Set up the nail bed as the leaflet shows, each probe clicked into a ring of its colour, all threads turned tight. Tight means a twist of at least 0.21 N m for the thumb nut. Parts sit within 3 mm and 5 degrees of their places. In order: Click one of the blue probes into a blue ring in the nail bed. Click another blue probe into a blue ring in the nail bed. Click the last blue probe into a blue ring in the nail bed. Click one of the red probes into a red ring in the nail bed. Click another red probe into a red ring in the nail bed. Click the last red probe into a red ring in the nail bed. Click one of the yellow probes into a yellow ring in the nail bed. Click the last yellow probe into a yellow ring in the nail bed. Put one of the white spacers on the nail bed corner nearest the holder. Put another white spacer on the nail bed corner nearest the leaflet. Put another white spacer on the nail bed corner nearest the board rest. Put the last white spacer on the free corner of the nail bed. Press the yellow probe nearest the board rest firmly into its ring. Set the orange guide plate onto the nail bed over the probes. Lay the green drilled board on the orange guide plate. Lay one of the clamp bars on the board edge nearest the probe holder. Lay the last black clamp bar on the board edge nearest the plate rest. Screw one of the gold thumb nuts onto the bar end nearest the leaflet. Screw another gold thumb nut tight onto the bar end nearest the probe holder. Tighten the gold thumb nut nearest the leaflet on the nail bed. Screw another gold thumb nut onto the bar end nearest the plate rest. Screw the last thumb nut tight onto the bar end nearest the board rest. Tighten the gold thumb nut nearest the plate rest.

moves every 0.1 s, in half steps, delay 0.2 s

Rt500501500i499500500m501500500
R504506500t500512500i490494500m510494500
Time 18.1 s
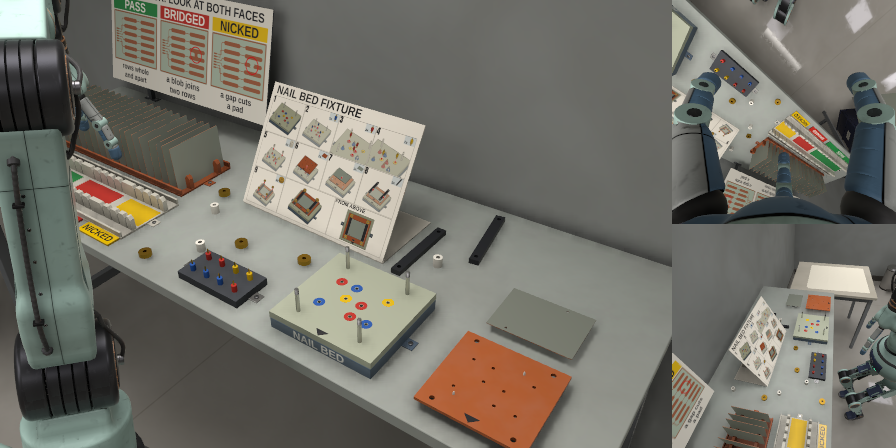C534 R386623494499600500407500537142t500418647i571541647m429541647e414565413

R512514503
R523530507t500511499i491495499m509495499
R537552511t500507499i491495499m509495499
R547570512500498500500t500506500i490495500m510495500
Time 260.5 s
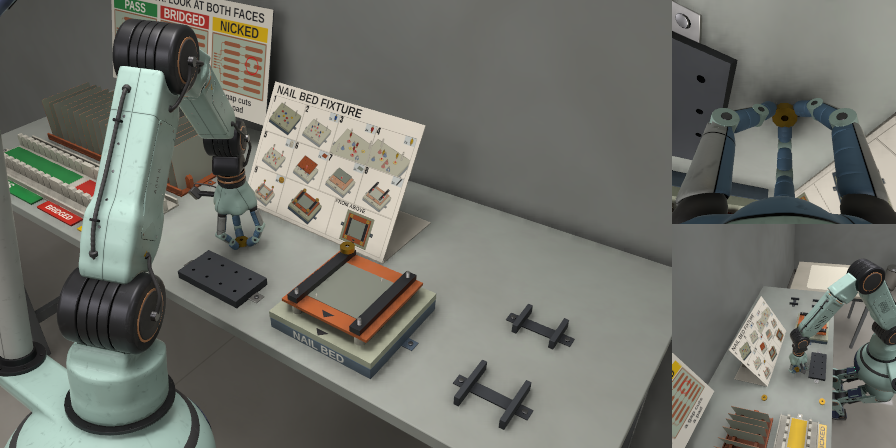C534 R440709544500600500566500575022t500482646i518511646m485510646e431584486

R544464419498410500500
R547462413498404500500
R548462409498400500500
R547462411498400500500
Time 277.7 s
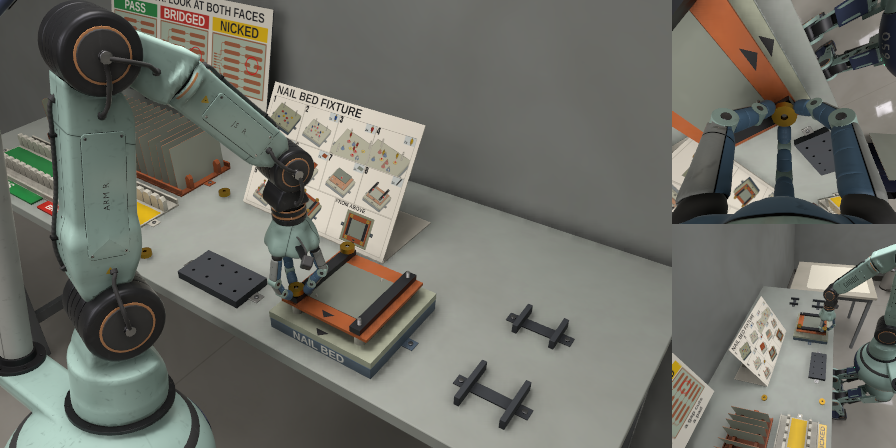C534 R475690479500600500403500523026t500480647i518510647m482511646e422566446

R500500500500620500500m521488488
R500500500500620500500
R500498500500620498500m520488488
R500498500500620498500
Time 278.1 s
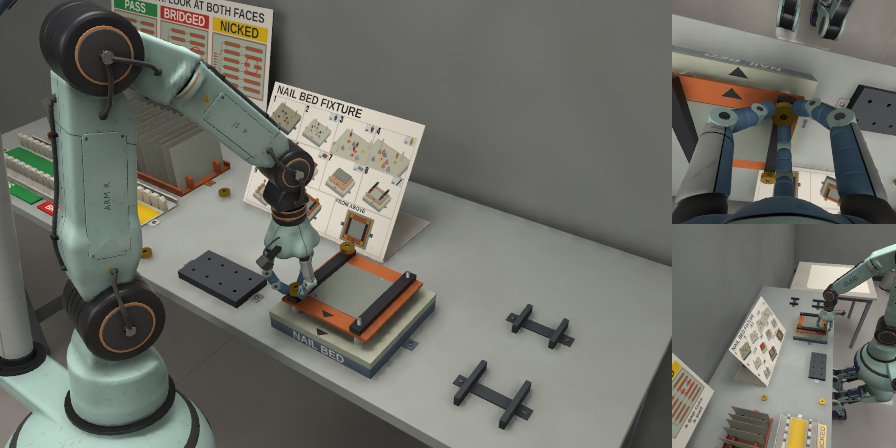C534 R475690479500600500454500589023t500480646i517509646m484510646e423566446

R500500500502620500500
R500500500502620500500
R500498500500618500500
R500498500500620498500
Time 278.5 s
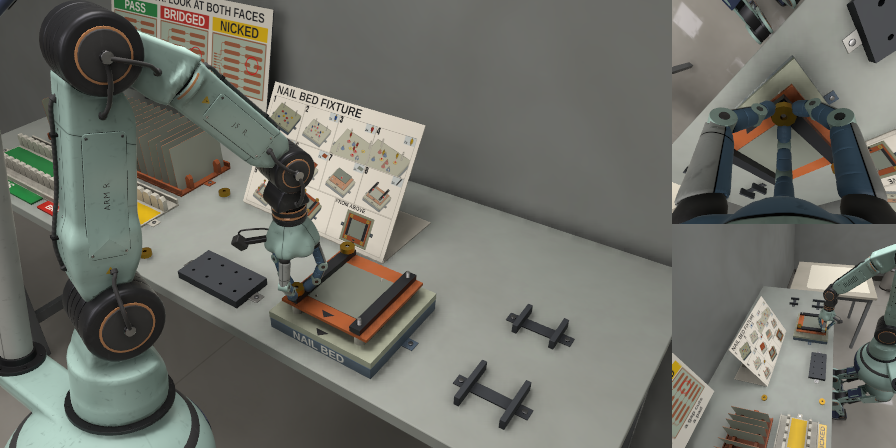C534 R475690479500600500540500592023t500480646i517509646m484510646e423566446

R500500500500618498500
R500498500500620500500
R500498502502620500500
R500500502502618498500
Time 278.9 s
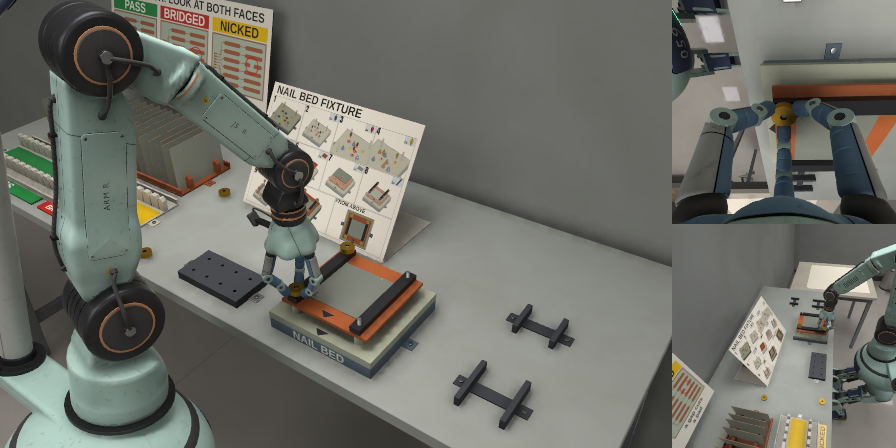C534 R475690479500600500597500526023t500481646i517509646m483510646e423566446

R500498502500620498500
R500498502500620500500
R500498502500622500500
R500498502500618498500
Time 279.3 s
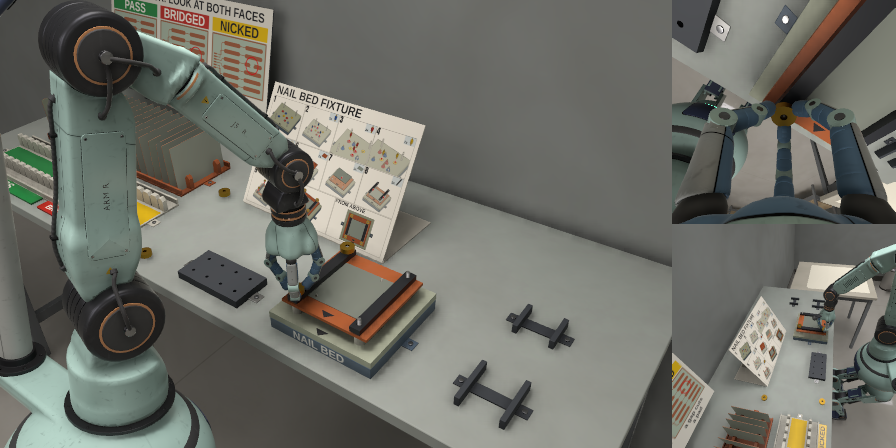C534 R475690479500600500581500441023t500481646i516510646m483510646e423566446

R502498502500620498500
R502498502502620498500
R502498500500620498500
R502498500500618500500
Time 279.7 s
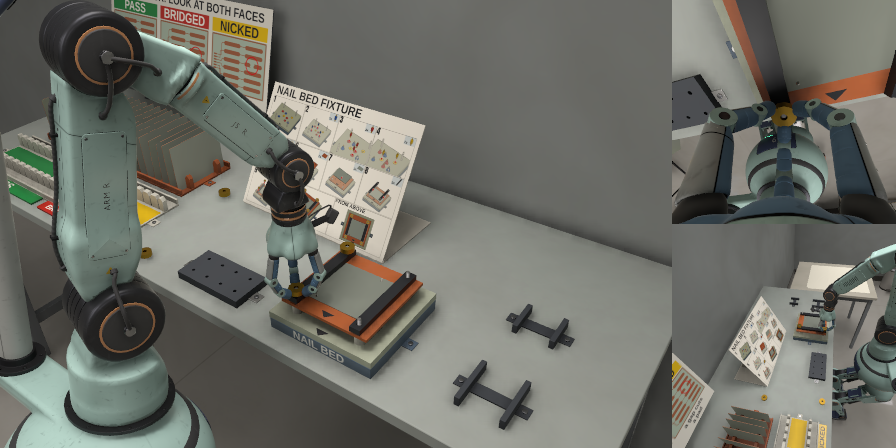C534 R475690479500600499504499400023t500481646i517510646m483510646e423566446

R502498502500610500500
R502498500500570498500
R502498500500526498500
hold
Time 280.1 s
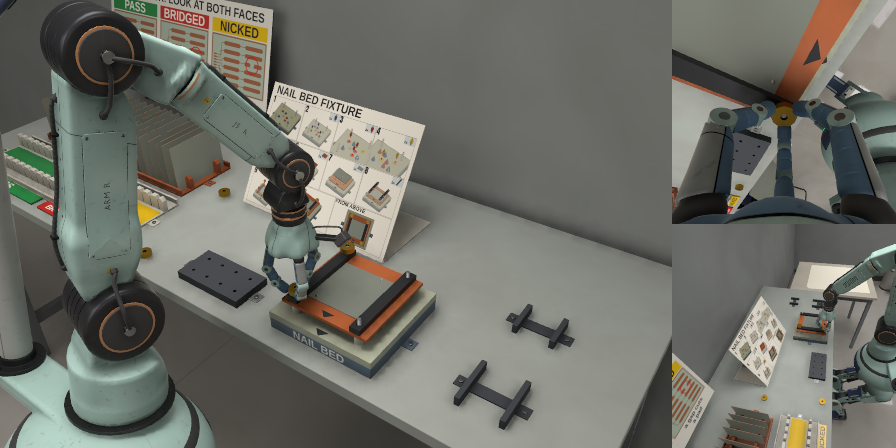C534 R475690479500600499430499429023t500481646i517510646m483510646e423566446

hold
R502498500500498500500t500512495i484491492m515490492
R502498500500496500500t500504499i494497498m505496498
R502498500500490500500t500499500i501500500m499501500
R502498500500478500500t500497500i503501500m498502500
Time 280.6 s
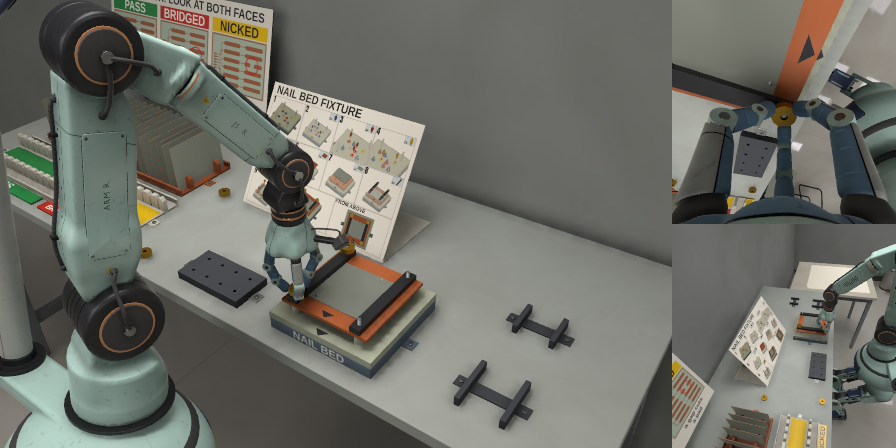C534 R475690479500600500426500433023t500481646i517510646m483510646e423566446

R500498500500442500500t500497499i503501499m498502499
R500500500500406500500
R500500500500390500500t500499500
R500500500500388500500i501501500m499500500
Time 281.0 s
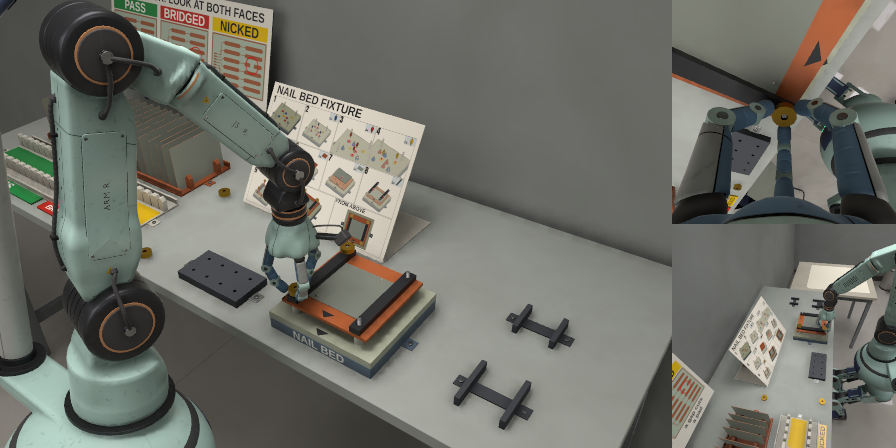C534 R475690479500600500442500418029t500478646i519512647m481512646e423566446

R500500500500386500500t500499501i501501501m499500501
R500500500500386500500
R500500500498388500500t500499501
R500500500498388500500t500499500i501500500m499500500
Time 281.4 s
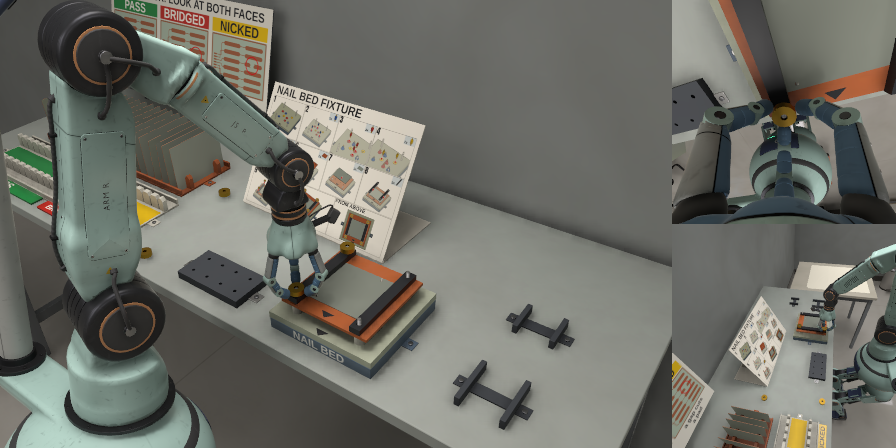C534 R475690479500600500522500402031t500477646i520512646m480512646e422566446

R500500500500386502500t500499500
R500500500500390502500
R500500500500388500500
R500500500500386500500
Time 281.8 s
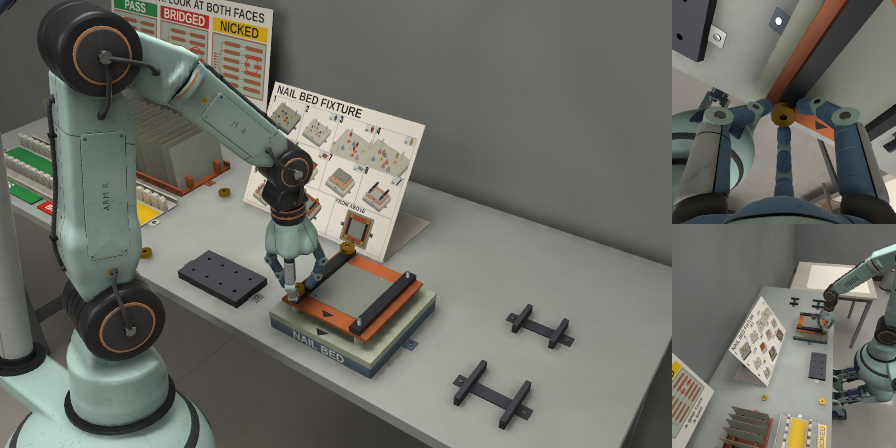C534 R475689479500600500588500452033t500476646i521513647m479512647e422566446

R500500500498386502500
R500500500498386502500
R500500500500388500500
R500500500500388500500
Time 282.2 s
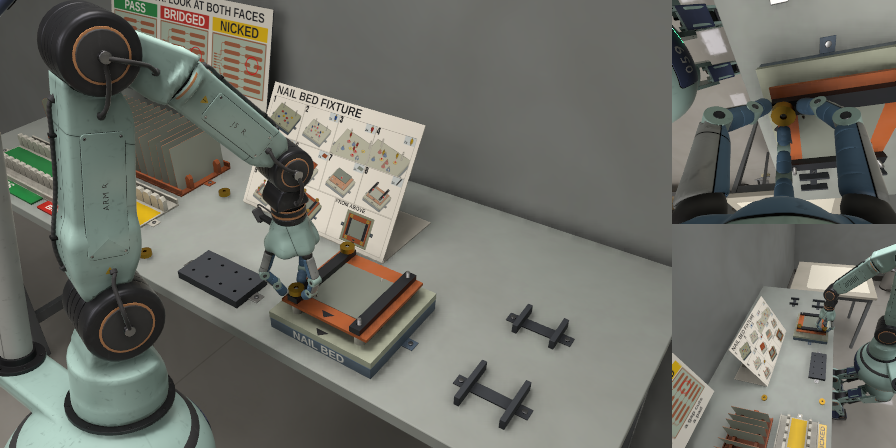C534 R475689479500600500594500534034t500475646i522513647m478512647e422566446

R500500500500388500500
R500500500500386502500
R500500500498388502500
R500500500498386500500
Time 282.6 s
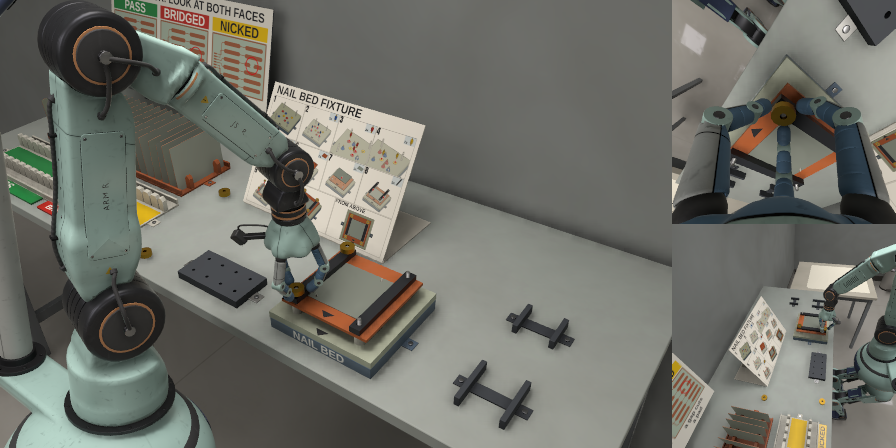C534 R475689479500600500536500593034t500475646i522513647m478512647e422566446

R500500500500388500500
R500500500500386500500
R500500500500386500500
R500500500500386500500
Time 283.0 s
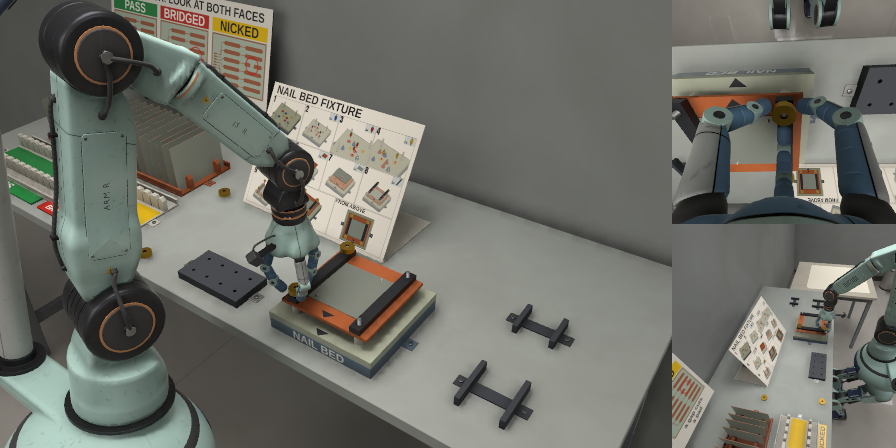C534 R475689479500600500455500589034t500475646i522513647m478512647e423566446

R500500500500386500500
R500500500498394500500
R500500500498434500500
hold
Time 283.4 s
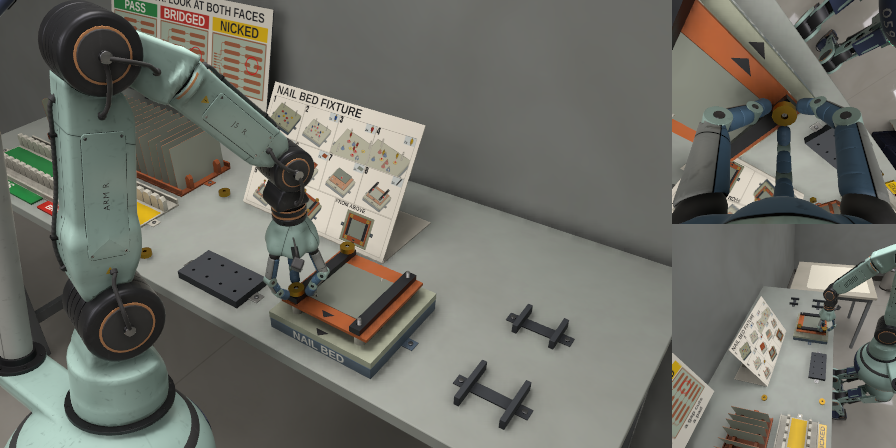C534 R475690479500600500403500524034t500475646i522513647m478512647e422566446

hold
hold
Rt500505500i496498500m504498500
hold
Ri496497500m504498500
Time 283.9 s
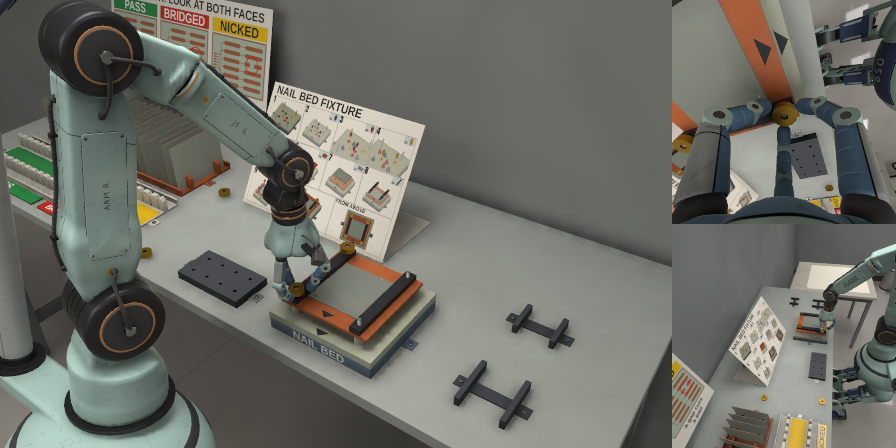C534 R475690479500600499400500496034t500475646i522513647m478512647e423566446

R500500500500504500500t500505500i495497500m504497500
R500500500500510500500t500501500i499499500m501500500
R500500500502520500500t500506498i491495496m509495496
R500502500502556500500t500512493i483491490m517490490
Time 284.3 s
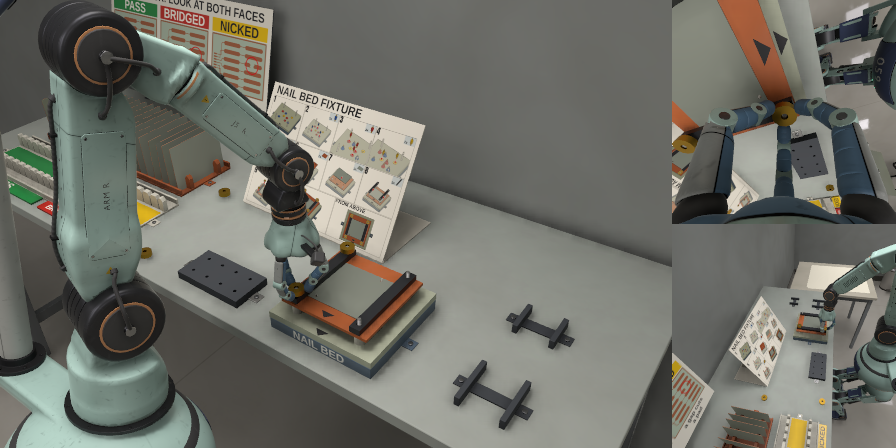C534 R475689479500600499400500497027t500480647i519511647m481511647e422566446

R500502500500592500500t500517491i477488486m522486486
R500500500500610500500m520487488
R500498500500612500500
R500498500500614500500i479489488
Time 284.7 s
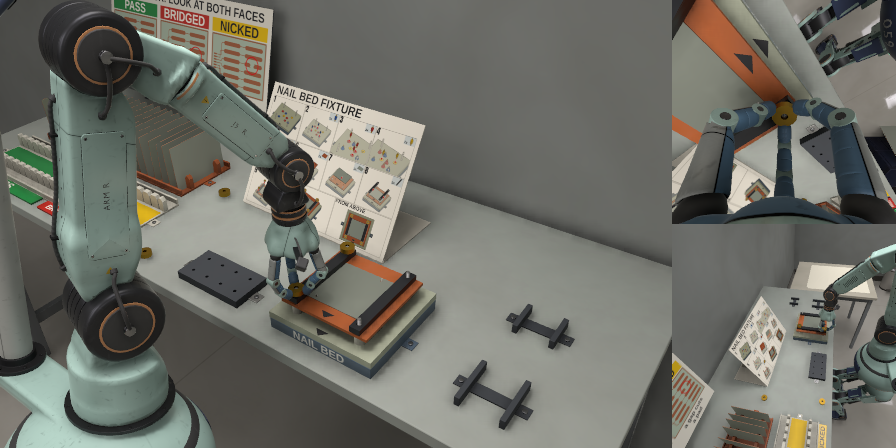C534 R475690479500600500407500537023t500481646i518509646m483510646e423566446

R500498500500614500500
R500498500500614498500
R500498500500614498500
R500498500502614500500
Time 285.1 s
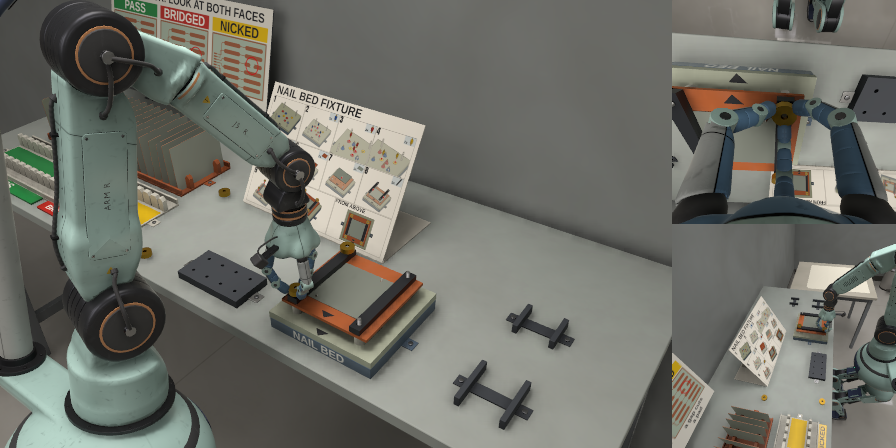C534 R475690479500600500465500594023t500481646i518509646m484510646e423566446

R500498500502614500500
R500498502500614498500
R500498502500612498500
R500498502502612500500
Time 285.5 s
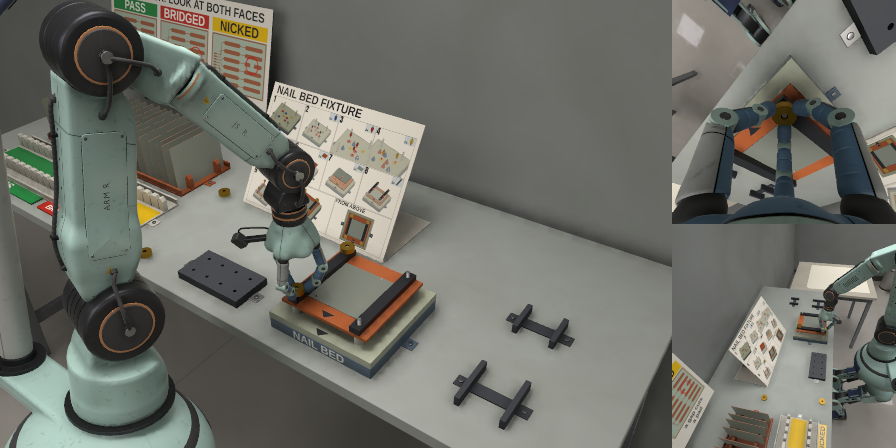C534 R475690479500600500548500588023t500481646i518509646m484510646e423566446

R500498502502614500500
R500498502500614498500
R500498502500612498500i479490488m519487488
R502498502500616500500
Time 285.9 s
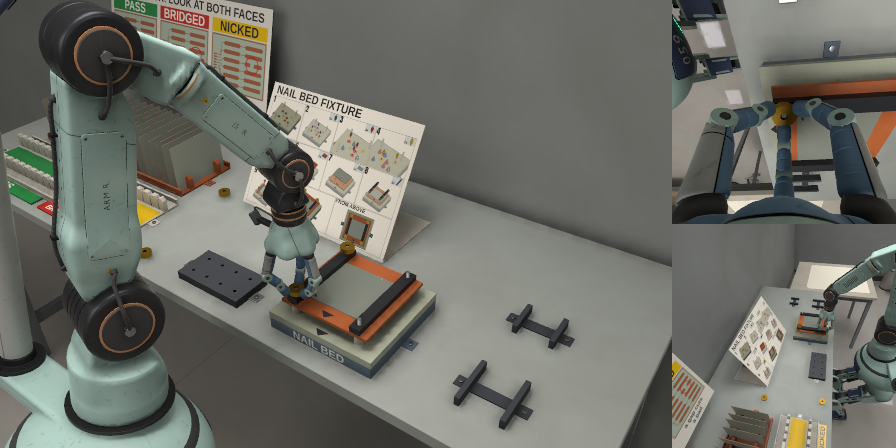C534 R475690479500600500598500522023t500481646i517510646m483510646e423566446

R502498500502614500500
R500498500502612498500
R500498500500612498500
R502498500500614500500
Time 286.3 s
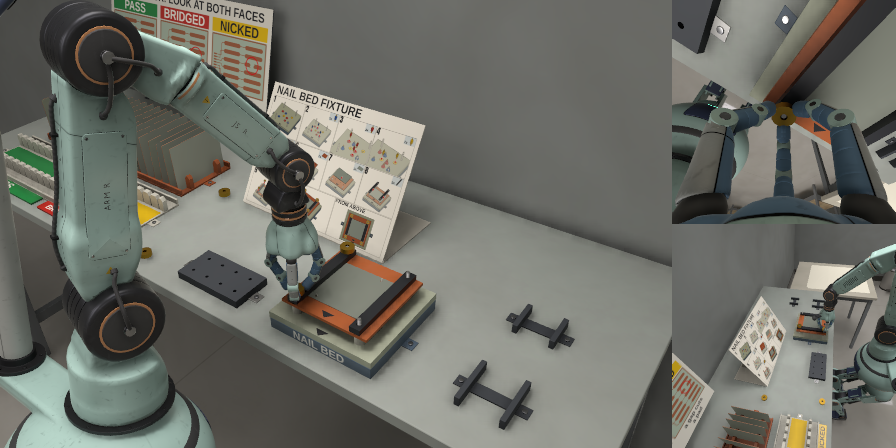C534 R475690479500600500581500442023t500481646i516510646m482509646e423566446

R502498502500614500500i481488488
R500498500500612498500
R500498500500614498500
R502498500500612500500
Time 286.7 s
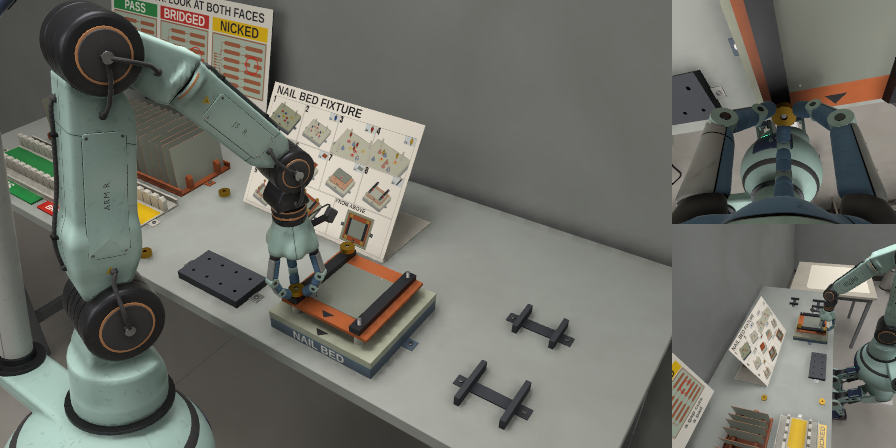C534 R475690479500600500510500401023t500481646i516510646m482510646e423566446

R502498500500604500500t500511495i486493493m514490492
R502498500500566498500t500512495i485492493m515489492
R500498500500524498500t500513494i483491491m517488490
Rt500515493i480490489m518486489
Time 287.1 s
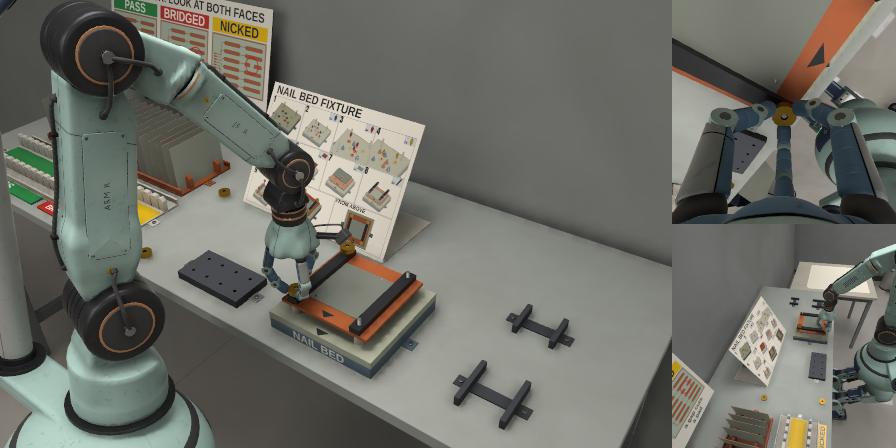C534 R475690479500600500434500425023t500481646i517509646m483510646e423566446

Rt500516492i478490487m519486488
Rt500512494i483493491m514489491
Rt500504499i494497498m505496498
R502498498500498500500t500499500i501500500m499501500
R502498500500492500500t500497500i503502500m497502500
R500500500500478500500t500496500i504502500m497502500
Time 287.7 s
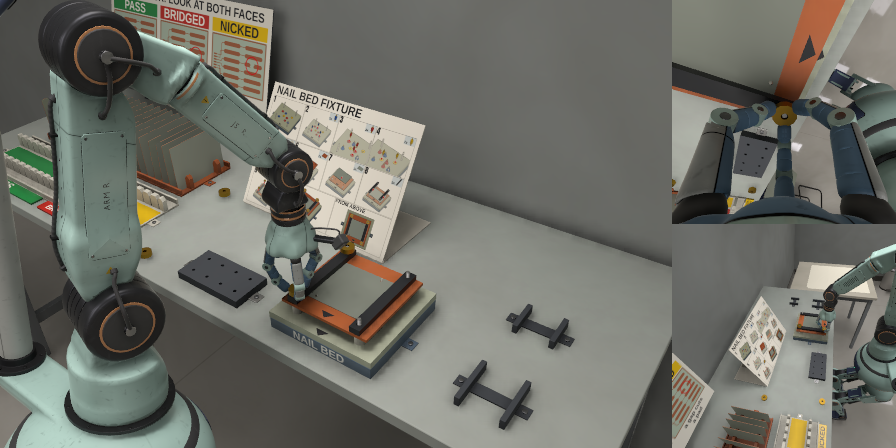C534 R475690479500600500426500433024t500481646i518509646m483510646e423566446

R500500500500442500500
R500500500500406502500t500498500
R500500500500390502500t500498500i501501500m498500500
R500502498500388500500i500501500
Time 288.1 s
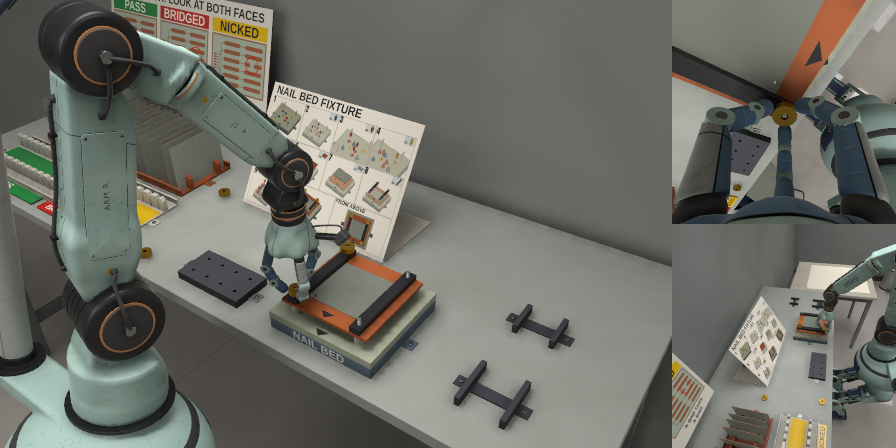C534 R475690479501600500442500418032t500477646i522511647m480513647e422566446

R500502500500386500500
R500500500500386500500t500499500i500501500
R500500500500386500500
R500500500500388500500
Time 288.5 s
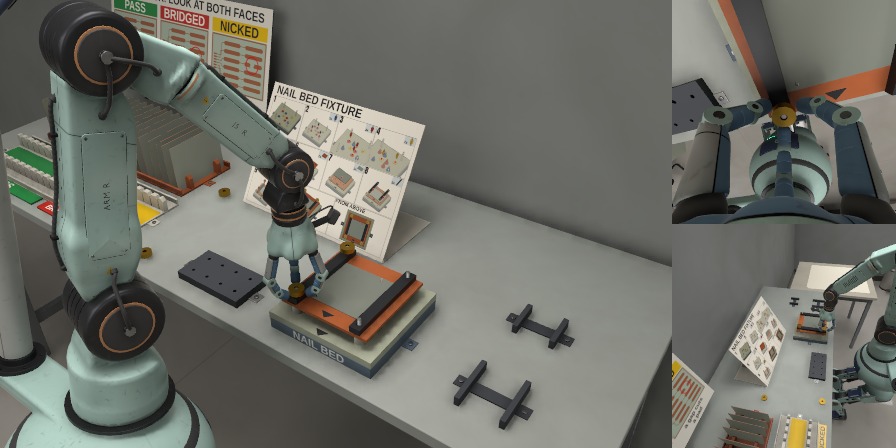C534 R475690479500600500522500403034t500475646i522512647m478513647e423566446

R500500500498388502500
R500500500498386502500
R500502500500388500500
R500502500500396500500
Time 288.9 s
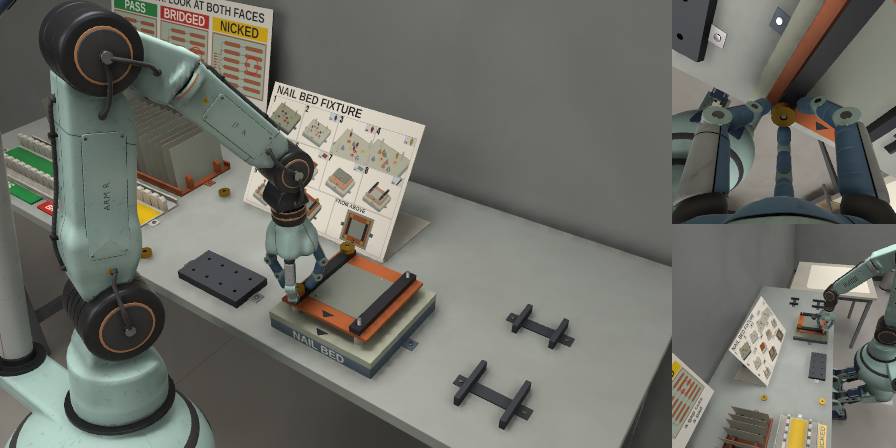C534 R475690479500600500588500453035t500475646i523512647m478513647e423566446

R500500500500432500500
hold
R500500500500496500500
hold
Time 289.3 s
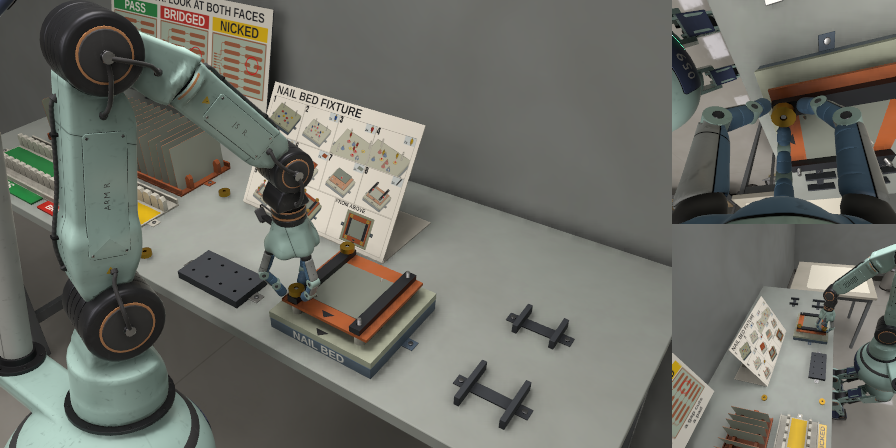C534 R475690479500600500598500521035t500475646i523513647m478513647e423566446

Rt500504500i495498500m504497500
hold
Rt500504500i495497500m504498500
Rt500504500i495497500m505498500
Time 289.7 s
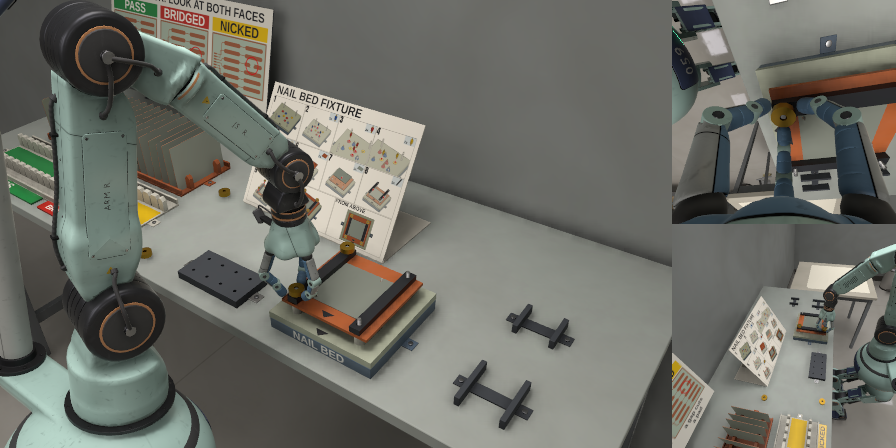C534 R475690479500600500597500523034t500475646i522512647m479512647e423566446

Rt500504500i497498500m501500500
Rt500505498i492495496m508496496
Rt500517491i477487485m522487486
Rt500527484i466480473m534480474
Rt500529482i464479470m536479471
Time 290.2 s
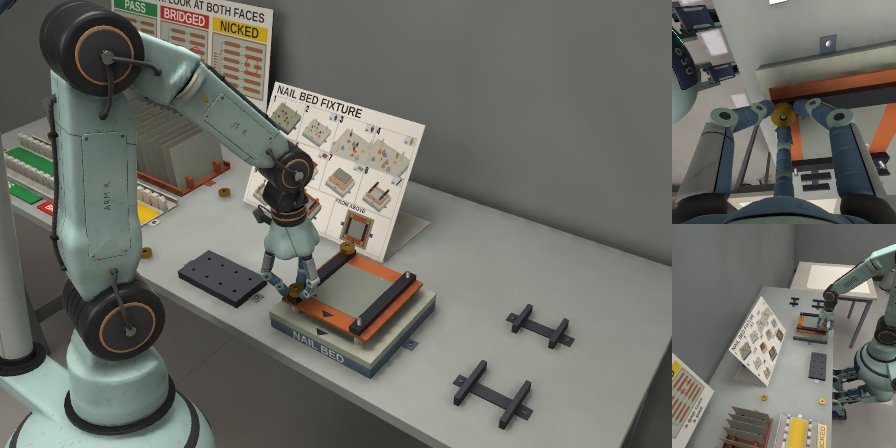C534 R475690479500600500597500523025t500479647i518510648m482510647e423566446

hold
R500498500500506500500m534479472
R500498500500530500500
R500498500500556500500t500526484i469479474m532480475
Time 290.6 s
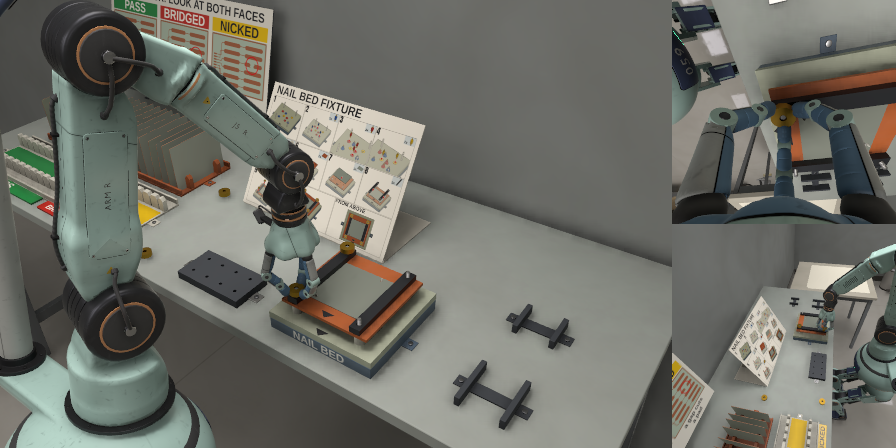C534 R475690479500600500597500523021t500481646i515510646m484510646e423566446

R500498500500570500500t500521488i473483480m525482481
R500500500500568500500t500524486i468483477m527479478
R500500502500544500500t500527484i464483473m529476475
Rt500528482i462483470m529475473
